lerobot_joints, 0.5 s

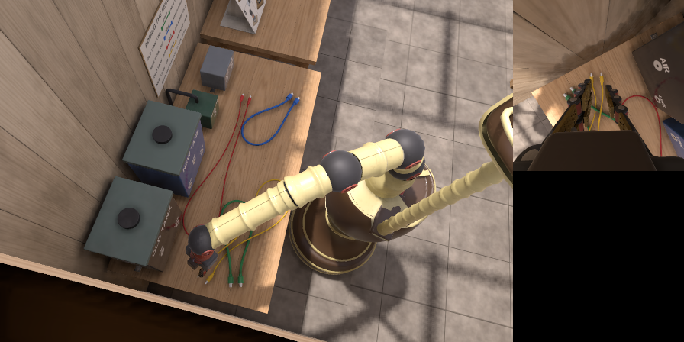R joints -50 30 38 47 7 55 -30, 516 612 213, 4 19 -98, 97 -23 -1, 26. Torso joints 232. Base. Camera 347 668 1454, 11 -35 -93, -90 -43 5
{"j1.pos": -49.5, "j2.pos": 29.5, "j3.pos": 37.9, "j4.pos": 47.2, "j5.pos": 6.9, "j6.pos": 55.3, "j7.pos": -30.5, "grip.pos": 20, "t1.pos": 231.9, "forward.pos": 0.0, "left.pos": 0.0, "turn_left.pos": 0.0}

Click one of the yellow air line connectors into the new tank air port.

{"j1.pos": -49.5, "j2.pos": 29.4, "j3.pos": 38.0, "j4.pos": 46.9, "j5.pos": 6.8, "j6.pos": 55.6, "j7.pos": -30.4, "grip.pos": 20, "t1.pos": 190.4, "forward.pos": 0.0, "left.pos": 0.1, "turn_left.pos": 0.0}
